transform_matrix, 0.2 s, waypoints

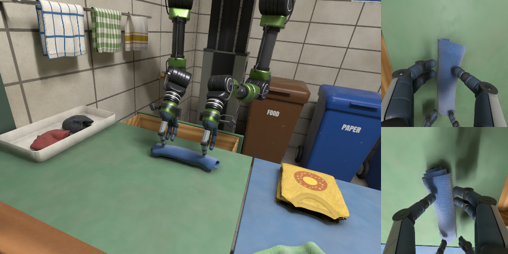R 516 -53 870, 8 0 -100, -100 0 -8, 33, tips 0 -26 146, 12 24 147, -12 24 147. L 506 105 869, 7 0 -100, 100 0 7, 34, tips 0 27 145, 12 -25 147, -12 -25 146. Base. Camera 1179 264 1273, -86 -29 -43, -36 93 8
right matrix: -0.002 -0.997 0.075 0.516 -1.000 0.002 0.001 -0.053 -0.001 -0.075 -0.997 0.870; gripper: 0.033; thumb: 0.000 -0.026 0.146; index: 0.012 0.024 0.147; middle: -0.012 0.024 0.147
left matrix: 0.001 0.997 0.075 0.506 1.000 -0.001 0.002 0.105 0.002 0.075 -0.997 0.869; gripper: 0.034; thumb: 0.000 0.027 0.145; index: 0.012 -0.025 0.147; middle: -0.012 -0.025 0.146
base: 0.000 0.000 0.000

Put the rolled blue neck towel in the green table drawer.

right matrix: -0.002 -0.994 0.109 0.508 -1.000 0.002 0.000 -0.053 0.000 -0.109 -0.994 0.841; gripper: 0.038; thumb: 0.000 -0.028 0.146; index: 0.012 0.027 0.147; middle: -0.012 0.027 0.147
left matrix: 0.001 0.994 0.108 0.501 1.000 -0.001 -0.001 0.106 -0.001 0.108 -0.994 0.841; gripper: 0.039; thumb: 0.000 0.029 0.145; index: 0.012 -0.027 0.147; middle: -0.012 -0.027 0.146
